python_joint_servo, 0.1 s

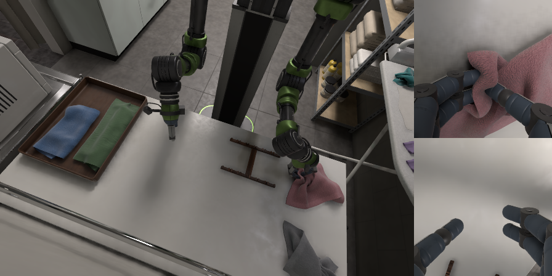R joints -4 5 123 14 -86 163, 519 -159 978, 5 2 -100, -90 -43 -5, 44, tips 0 -31 145, 12 30 147, -12 30 147. L joints 2 1 103 -60 -103 -92, 460 371 876, 4 33 -94, -23 92 31, 3, tips 0 10 143, 12 -10 145, -12 -10 145. Torso joints 649. Base. Camera 862 32 1628, -48 -8 -87, -32 94 9
right.servo_j([-0.073, 0.084, 2.139, 0.250, -1.509, 2.852])
right.gripper.move(0.044)
right.move_thumb(0.000, -0.031, 0.145)
right.move_index(0.012, 0.030, 0.147)
right.move_middle(-0.012, 0.030, 0.147)
left.servo_j([0.032, 0.022, 1.800, -1.050, -1.794, -1.603])
left.gripper.move(0.003)
left.move_thumb(0.000, 0.010, 0.143)
left.move_index(0.012, -0.010, 0.145)
left.move_middle(-0.012, -0.010, 0.145)
torso.move(0.649)
base.move(0.000, 0.000, 0.000)

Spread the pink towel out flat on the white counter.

left.servo_j([0.036, 0.023, 1.809, -1.042, -1.798, -1.613])
left.gripper.move(0.000)
left.move_thumb(0.000, 0.001, 0.139)
left.move_index(0.012, -0.003, 0.142)
left.move_middle(-0.012, -0.004, 0.142)
